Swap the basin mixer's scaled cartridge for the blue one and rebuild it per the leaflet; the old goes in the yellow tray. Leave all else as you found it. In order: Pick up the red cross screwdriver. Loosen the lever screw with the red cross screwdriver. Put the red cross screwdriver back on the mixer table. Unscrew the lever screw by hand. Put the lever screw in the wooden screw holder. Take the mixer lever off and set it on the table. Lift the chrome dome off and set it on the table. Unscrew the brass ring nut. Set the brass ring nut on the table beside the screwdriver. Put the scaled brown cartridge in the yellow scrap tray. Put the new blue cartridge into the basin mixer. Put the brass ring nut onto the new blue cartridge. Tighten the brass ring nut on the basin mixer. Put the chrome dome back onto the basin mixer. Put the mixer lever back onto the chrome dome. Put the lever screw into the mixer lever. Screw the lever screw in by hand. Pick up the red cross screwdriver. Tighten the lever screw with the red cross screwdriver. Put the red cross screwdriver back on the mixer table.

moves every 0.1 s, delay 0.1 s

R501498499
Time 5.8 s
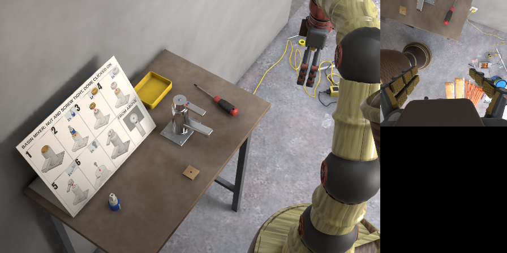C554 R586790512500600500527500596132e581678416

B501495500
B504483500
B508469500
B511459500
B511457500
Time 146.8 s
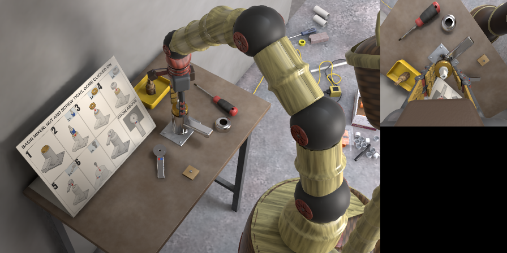C554 R492841515500600500507500400049e539700455

hold
hold
hold
R501498499500495500500
R501498499500476500500
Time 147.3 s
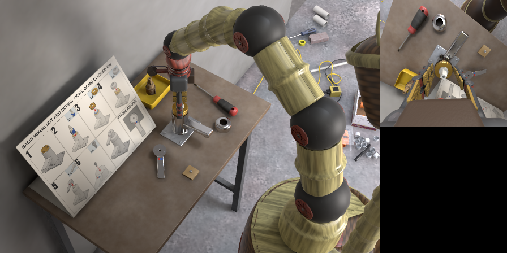C554 R492841515500600500501500400057e539700454

R501498499500455500500
R501498499500443500500
R501498499500440500500
R501498499500440500500
R500498499500440500500
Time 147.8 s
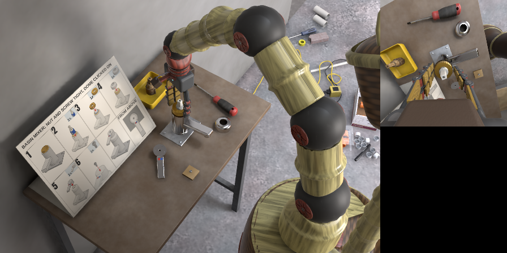C554 R492841515500600500566500425057e539699454

R500498499500440500500
R501498499500440500500
R501498499500440500500
R501498499500440500500
R501498499500440500500
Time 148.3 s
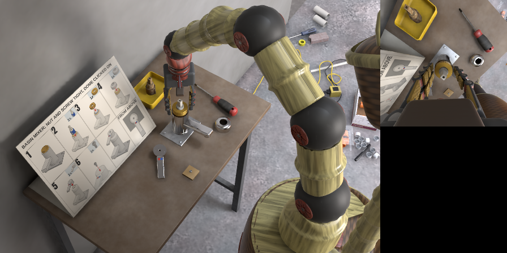C554 R492841515500600500598500520057e539699454

R501498498500440500500
R501498498500440500500
R500498499501440500500
R501499499501440500500
R501499499500439500500
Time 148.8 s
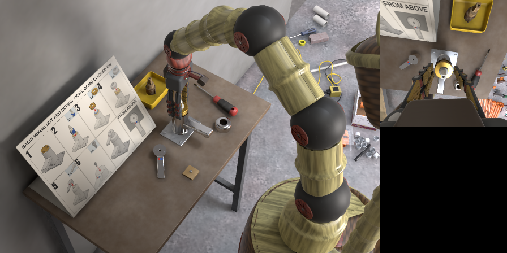C554 R492841515500600500533500595057e539699455

R501498499500439500500
R500497499500440500500
R501498498501440500500
R501498498501440500500
R501498499500440500500
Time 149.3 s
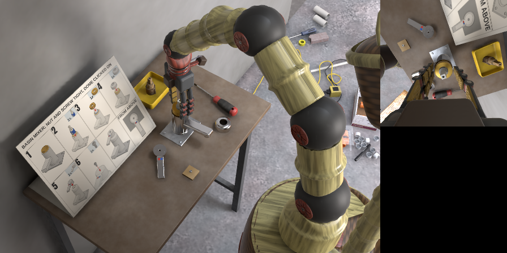C554 R492841515500600500434500575057e539699454

R500498499500440500482
R500498499500440500500
R501499498500444500500
R501498499500463500500
hold
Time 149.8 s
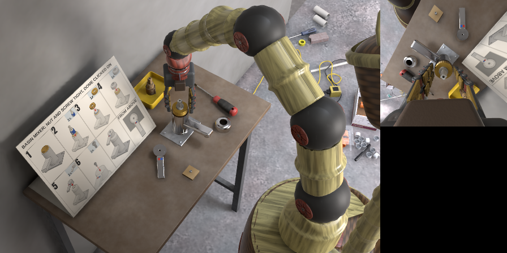C554 R492841515500600500402500483057e539699455

hold
hold
hold
hold
R501498499500523500500
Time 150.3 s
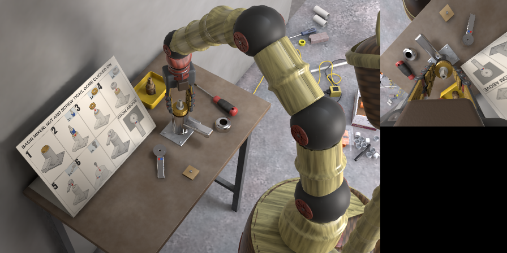C554 R492841515500600500405500470049e539700455

R501498499500546500500
R501498499500559500500
R501498499500560500500
R501498499500560500500
R501498499500560500500
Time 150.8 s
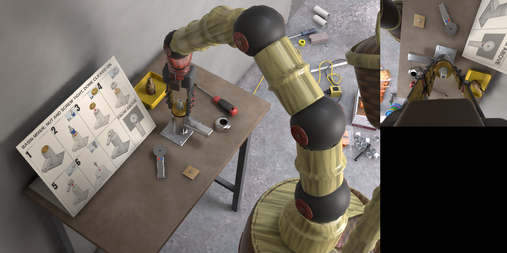C554 R492841515500600500408500539049e539700455

R500499499500560500500
R500499499500561500500
R500499499500561500500
R500498499500560500500
R500499499500560500500
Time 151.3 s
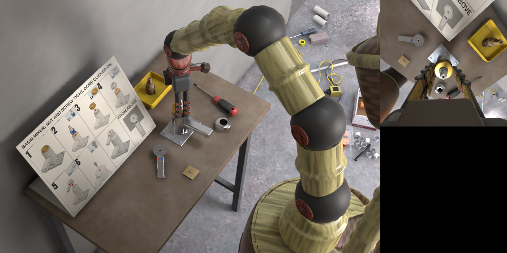C554 R492841515500600500488500599049e539700455

R500499499500560500500
R500499499500560500500
R501499499500560500500
R501499499500560500500
R501499499500561500500
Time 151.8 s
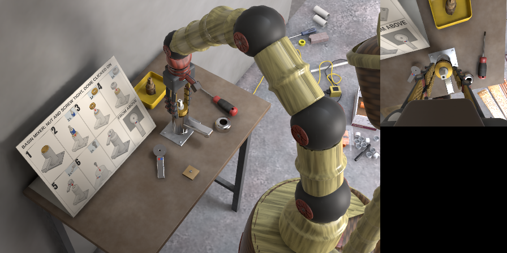C554 R492841515500600500579500561049e539700455

R501499499500561500500
R501499499500560500500
R501499499500560500500
R501499499500560500500
R501499499500560500500
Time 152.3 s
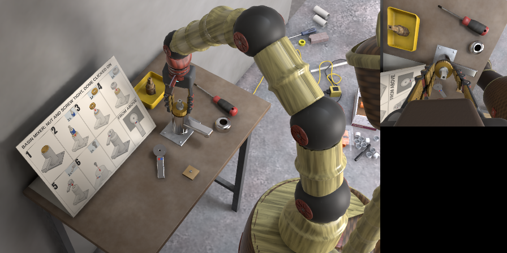C554 R492841515500600500592500462049e539700455

R501499499501560500500
R501499499500561500500
R501499499500557500510
R501499499500537500508
R501499499500515500500
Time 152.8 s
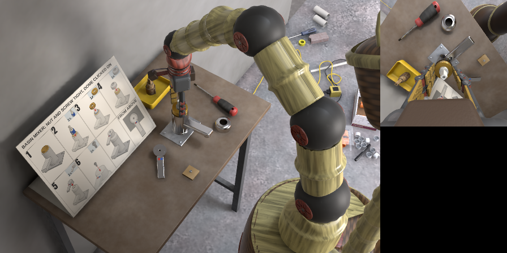C554 R492841515500600500515500401049e539700455

hold
hold
hold
R500497498501496500500
R500497498501477500500
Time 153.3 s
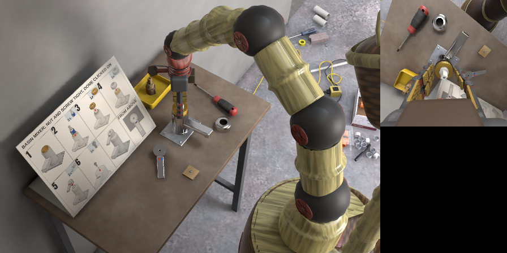C554 R492842516500600500501500400057e539700455

R500498498500455500500
R501498499500443500500
R501498500500440500500
R501498499500440500500
R501498499500440500500
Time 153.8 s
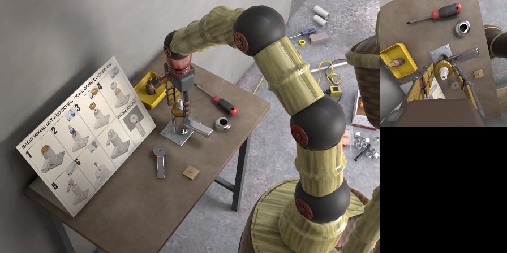C554 R492841515500600500566500425057e539700455

R501498499500440500500
R501498499500440500500
R501498499500440500500
R501499498501440500500
R501499498501440500500
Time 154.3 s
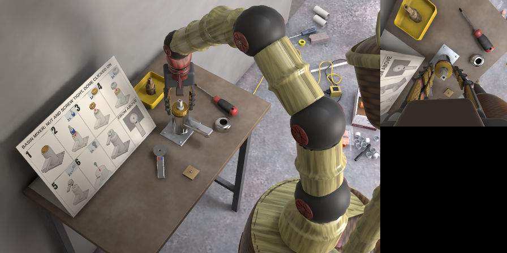C554 R492841515500600500598500520057e539700455

R500498498500439500500
R500497500500439500500
R500498500500440500500
R501499499500440500500
R501498498500440500500
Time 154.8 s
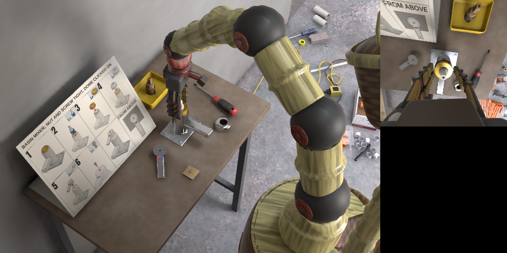C554 R492841515500600500532500595057e539700455

R501498498501440500500
R501498499501440500500
R501498499500440500500
R500498499500440500500
R500498499500440500500
